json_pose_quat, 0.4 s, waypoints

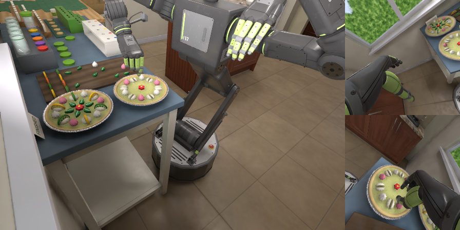R 399 -42 951, 0 1 -100, 20 98 1, 12, tips 15 27 124, 15 65 125, 7 43 73, -10 41 65, -21 40 59. L 297 309 1145, 0 0 -100, -100 0 0, 96, tips 15 12 123, 21 -106 124, 4 -106 125, -13 -107 122, -28 -104 102. Base. Camera 809 503 1339, -57 -47 -68, -69 72 8
{"right": {"position": [0.399, -0.042, 0.951], "rotation": [0.001, 0.103, 0.995, 0.007], "gripper": 0.012, "thumb": [0.015, 0.027, 0.124], "index": [0.015, 0.065, 0.125], "middle": [0.007, 0.043, 0.073], "ring": [-0.010, 0.041, 0.065], "little": [-0.021, 0.040, 0.059]}, "left": {"position": [0.297, 0.309, 1.145], "rotation": [0.002, 0.707, -0.707, 0.000], "gripper": 0.096, "thumb": [0.015, 0.012, 0.123], "index": [0.021, -0.106, 0.124], "middle": [0.004, -0.106, 0.125], "ring": [-0.013, -0.107, 0.122], "little": [-0.028, -0.104, 0.102]}, "base": [0.000, 0.000, 0.000]}

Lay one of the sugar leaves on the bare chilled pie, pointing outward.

{"right": {"position": [0.374, -0.160, 0.918], "rotation": [-0.001, 0.070, 0.997, 0.008], "gripper": 0.014, "thumb": [0.015, 0.026, 0.125], "index": [0.015, 0.068, 0.126], "middle": [0.006, 0.043, 0.074], "little": [-0.021, 0.039, 0.059]}, "left": {"position": [0.296, 0.307, 1.146], "rotation": [0.001, 0.707, -0.707, 0.000]}}
